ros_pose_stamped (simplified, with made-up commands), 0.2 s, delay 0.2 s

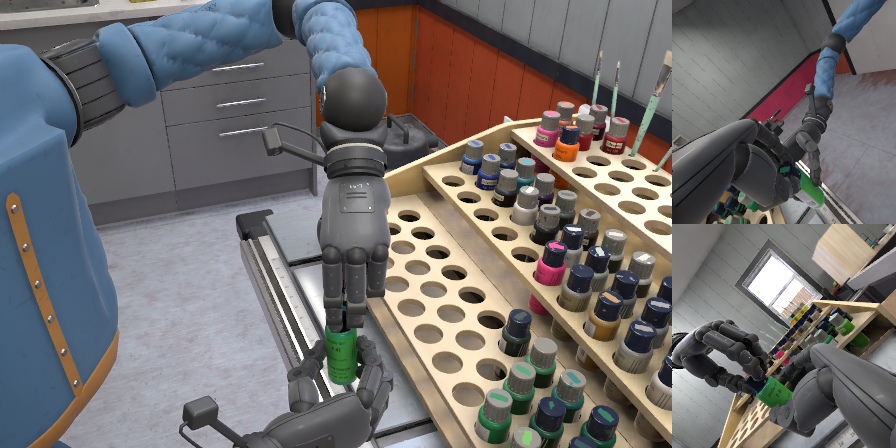R 484 135 1019, -32 95 0, 95 32 5, 25, tips 16 24 124, 25 66 124, 6 66 124, -14 66 121. L 480 142 1071, 7 -16 -98, -45 87 -17, 15, tips 22 -29 123, 25 -63 125, 6 -57 124, -14 -43 56. Camera 695 -333 1510, -36 76 -54, 91 42 0
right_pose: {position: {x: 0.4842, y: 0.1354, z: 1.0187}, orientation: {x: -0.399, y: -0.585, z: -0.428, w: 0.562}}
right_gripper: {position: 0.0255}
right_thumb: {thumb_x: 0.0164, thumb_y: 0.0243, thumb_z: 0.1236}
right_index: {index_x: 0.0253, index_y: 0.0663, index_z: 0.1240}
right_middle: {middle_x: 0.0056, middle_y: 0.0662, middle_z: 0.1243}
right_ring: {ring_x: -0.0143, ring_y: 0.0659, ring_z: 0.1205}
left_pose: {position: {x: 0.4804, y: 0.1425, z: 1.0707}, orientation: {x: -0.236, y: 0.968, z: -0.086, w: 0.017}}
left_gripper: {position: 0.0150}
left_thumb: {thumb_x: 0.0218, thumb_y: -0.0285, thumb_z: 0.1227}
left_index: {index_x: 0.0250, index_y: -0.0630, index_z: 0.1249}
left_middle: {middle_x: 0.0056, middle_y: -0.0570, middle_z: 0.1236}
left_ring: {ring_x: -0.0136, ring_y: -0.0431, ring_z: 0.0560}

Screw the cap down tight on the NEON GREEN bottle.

right_pose: {position: {x: 0.4842, y: 0.1355, z: 1.0191}, orientation: {x: -0.399, y: -0.583, z: -0.425, w: 0.565}}
right_gripper: {position: 0.0107}
right_thumb: {thumb_x: 0.0216, thumb_y: 0.0633, thumb_z: 0.1072}
right_index: {index_x: 0.0235, index_y: 0.0485, index_z: 0.1178}
right_middle: {middle_x: 0.0056, middle_y: 0.0519, middle_z: 0.1187}
right_ring: {ring_x: -0.0143, ring_y: 0.0608, ring_z: 0.1195}
left_pose: {position: {x: 0.4790, y: 0.1422, z: 1.0721}, orientation: {x: -0.167, y: 0.982, z: -0.088, w: 0.015}}
left_gripper: {position: 0.0003}
left_thumb: {thumb_x: 0.0193, thumb_y: -0.0636, thumb_z: 0.1077}
left_index: {index_x: 0.0229, index_y: -0.0388, index_z: 0.1148}
left_middle: {middle_x: 0.0056, middle_y: -0.0413, middle_z: 0.1157}
left_ring: {ring_x: -0.0135, ring_y: -0.0432, ring_z: 0.0559}
